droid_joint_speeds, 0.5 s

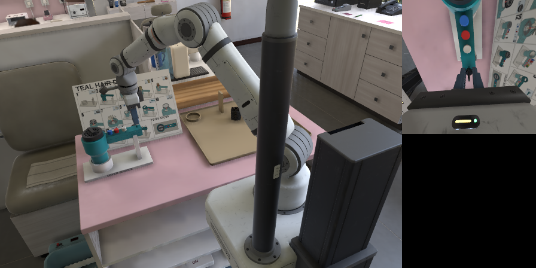R joints -32 36 86 0 59 -57, 569 316 185, -1 -1 -100, 100 -2 -1, 15. Torso joints 562. Base. Camera -456 427 771, 78 -28 -56, -38 -92 -6

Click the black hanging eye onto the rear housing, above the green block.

[0.00, 0.05, -0.01, 0.00, -0.01, -0.03, 1.00, 0.000, 0.000, 0.000, 0.000]
